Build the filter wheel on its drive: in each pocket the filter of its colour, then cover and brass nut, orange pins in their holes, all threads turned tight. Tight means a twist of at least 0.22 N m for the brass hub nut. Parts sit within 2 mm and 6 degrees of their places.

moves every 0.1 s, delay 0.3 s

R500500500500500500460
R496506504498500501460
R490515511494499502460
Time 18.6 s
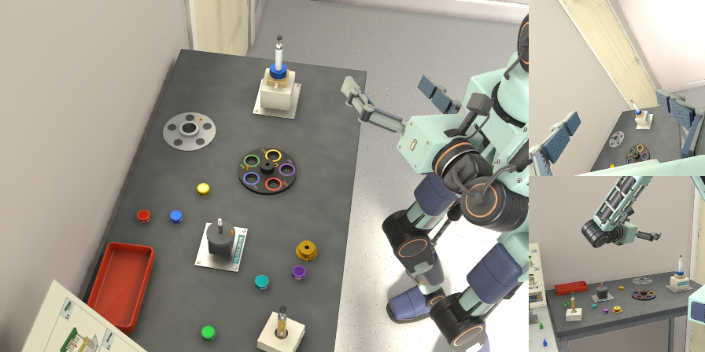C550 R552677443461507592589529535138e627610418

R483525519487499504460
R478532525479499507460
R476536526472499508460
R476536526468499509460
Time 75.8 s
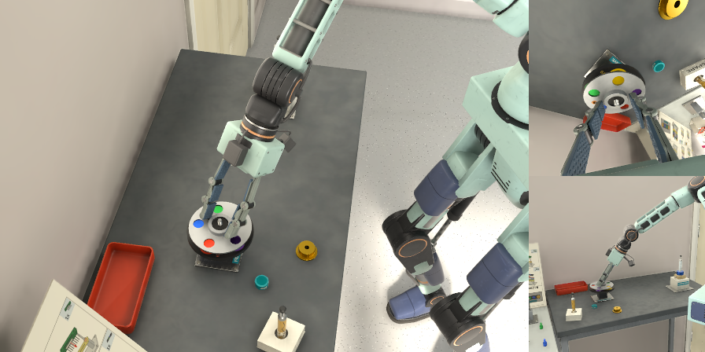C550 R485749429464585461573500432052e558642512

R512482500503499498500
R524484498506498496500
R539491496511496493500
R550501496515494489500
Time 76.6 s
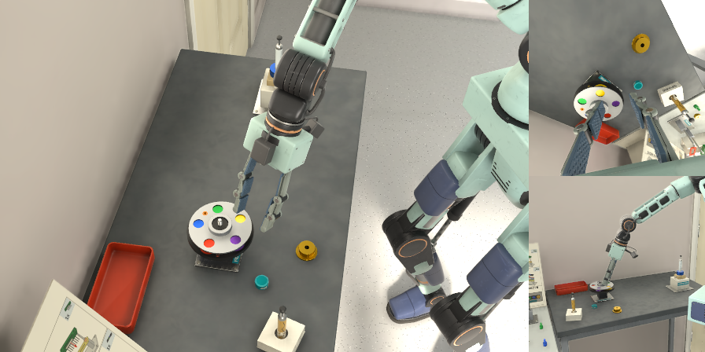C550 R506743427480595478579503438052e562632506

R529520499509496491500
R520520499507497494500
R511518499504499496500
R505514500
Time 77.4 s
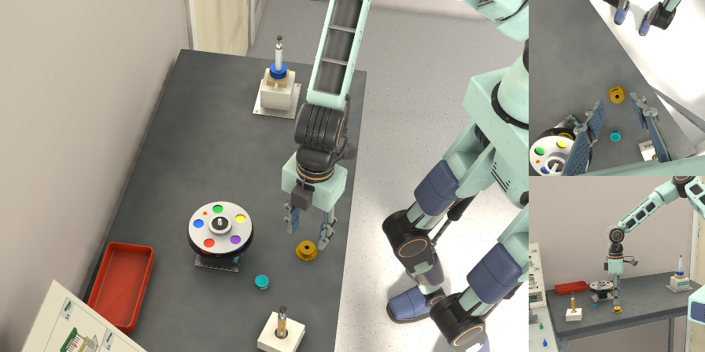C550 R525756426500600499584500446052e554637493

hold
R500507499e498501496
R500515499
R500518499
R500517500
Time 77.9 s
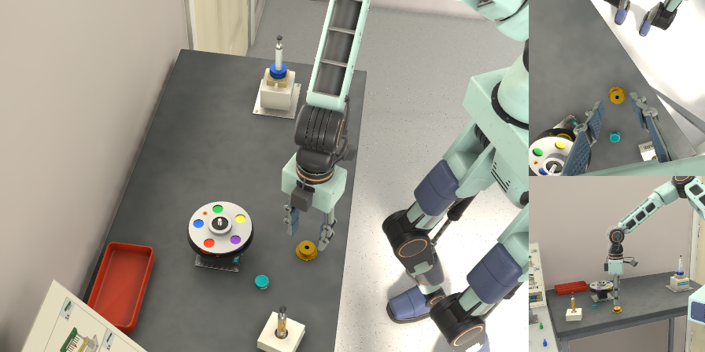C550 R525756426500600499585500447052e553637492

R500514500
R500511500
R500506500
hold
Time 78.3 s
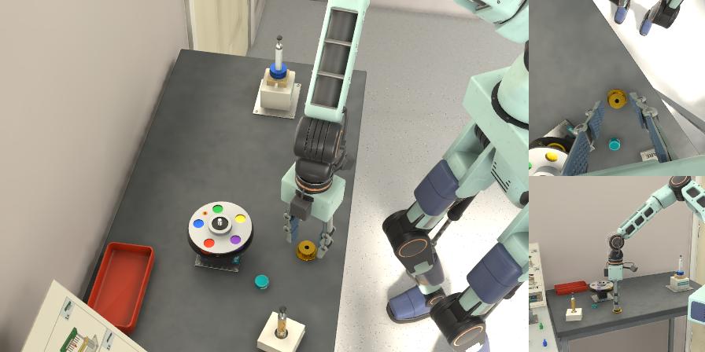C550 R525764426500600500584500447052e551641491

hold
R500500500500500500474
hold
hold
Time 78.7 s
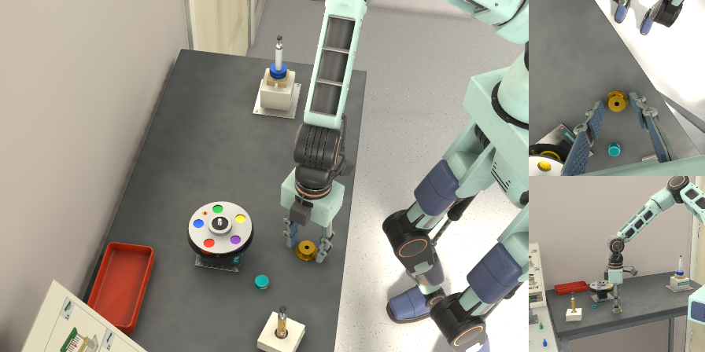C550 R525766426500600499584500447052e550642490

hold
hold
hold
hold
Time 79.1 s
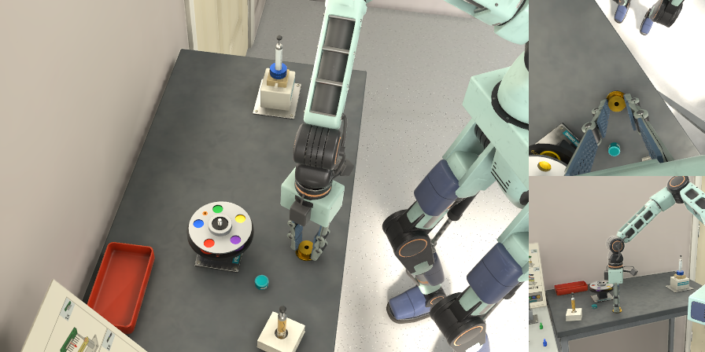C550 R525766426500600499584500447031e550642490

hold
R501494500
R500486500
R498476500500502500500
R495466501500505500500
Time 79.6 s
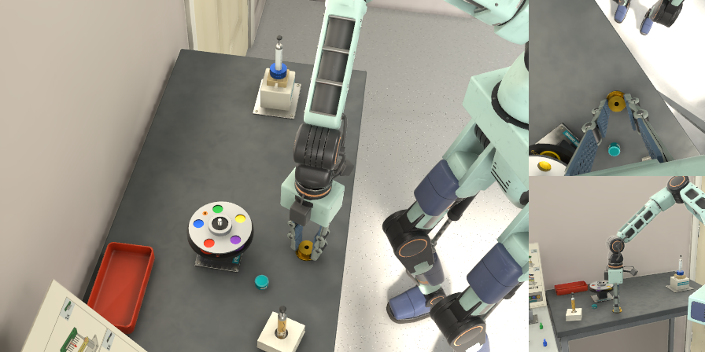C550 R525765426500600499584500447031e551641490

R489458501500508500500
R480454501500512500500
R469459501500514500500
R459465502500515500500
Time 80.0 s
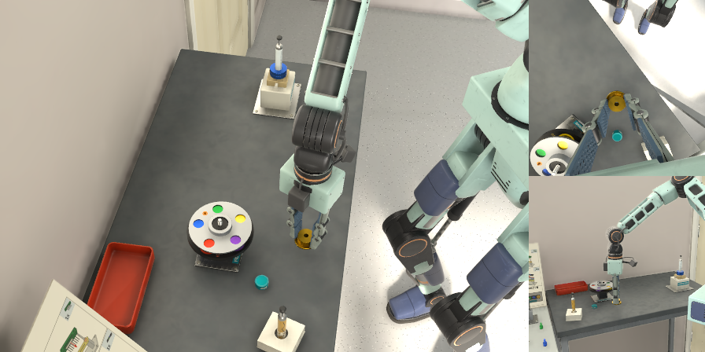C550 R523751426499600499581500441031e555634493

R453475503500515500500
R452483503500515500500
R456491502500512501500
R461494502500509501500
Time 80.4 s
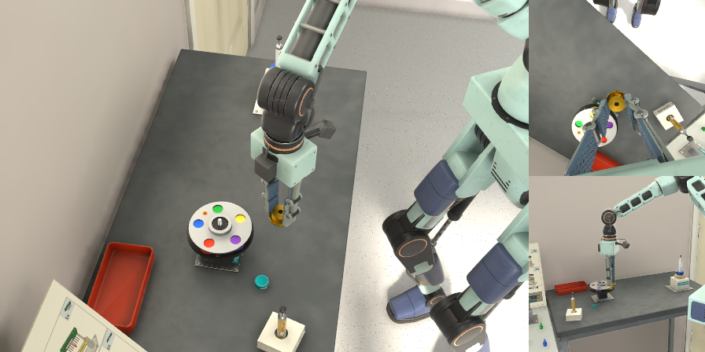C550 R506736427500600499565499424031e556633492

R467499502500507501500
R473503501500505501500
R482507501500503502500
R490509501
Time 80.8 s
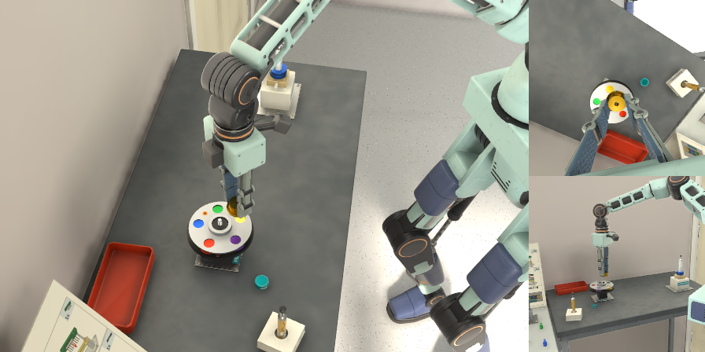C550 R489733428501600499553499415031e550640486

R496506500
R499502500500500500500
hold
hold
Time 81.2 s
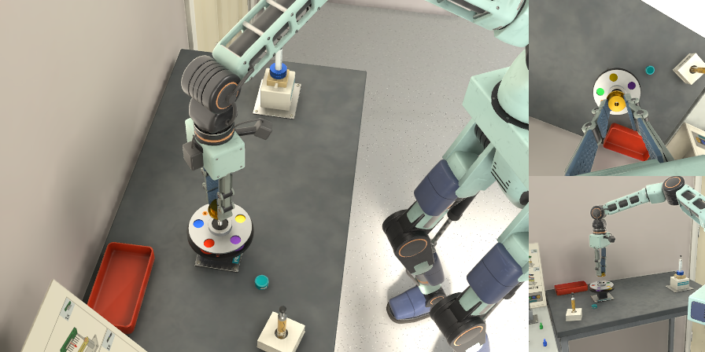C550 R484736428499600499551499414031e548644485

hold
R500509499
R500517499
R500517499
R500511500
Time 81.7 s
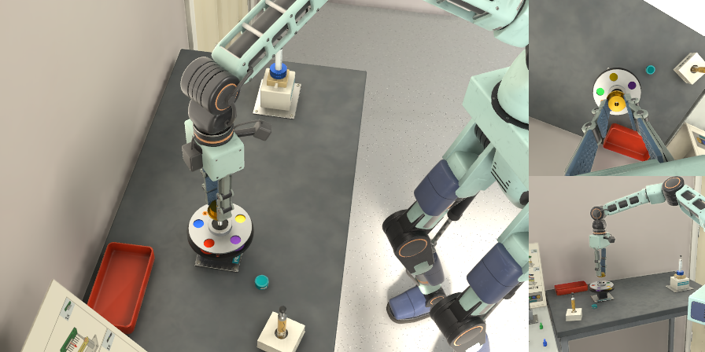C550 R484736428499600499551499414031e548644485

R501507501
R500506501
hold
hold
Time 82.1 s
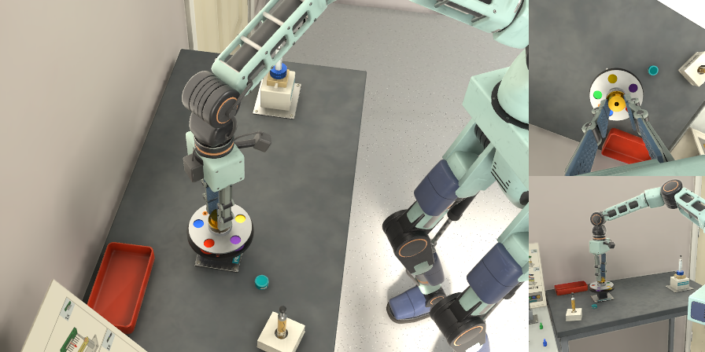C550 R484743428499600499551499414031e547647484

R500501500500524500500
R500500501500548499500e503490489
R500500501500556499500
R500500501500557500500
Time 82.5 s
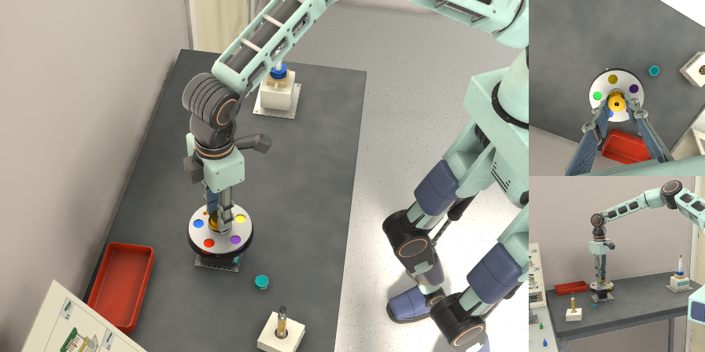C550 R484744428499600499539499408031e547647484

R500500501500556500500
R500500500500557500500
R500500500500558500500
R500500500500557500500e505490486
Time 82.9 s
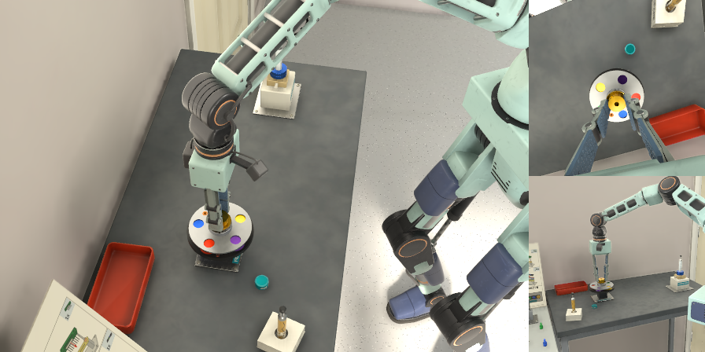C550 R484744428500600499457499410031e548643479

R500500500500556500500
R500500500500557500500e502495494
R500500500500557500500e499500500
R500500500500558500500e500500500
